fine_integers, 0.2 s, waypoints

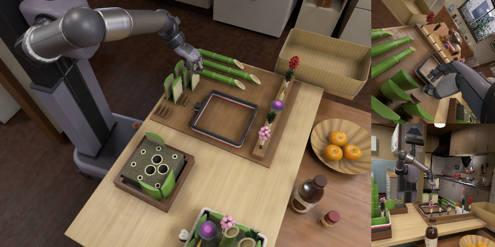R 479 47 140, 0 -1 -100, 99 -14 0, 18, tips 13 24 104, 20 55 105, 5 55 105, -9 34 55. Base. Camera 720 -624 851, -22 52 -83, 94 33 -4
47932,4671,14000,23700,20566,-70,1836,1258,2379,10394,2019,5463,10484,516,5486,10498,-861,3375,5492,0,0,0

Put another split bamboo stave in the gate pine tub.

47359,7938,12220,23715,20608,-54,1829,1223,2390,10397,1942,5403,10482,514,5408,10499,-863,3374,5503,-4,4,0
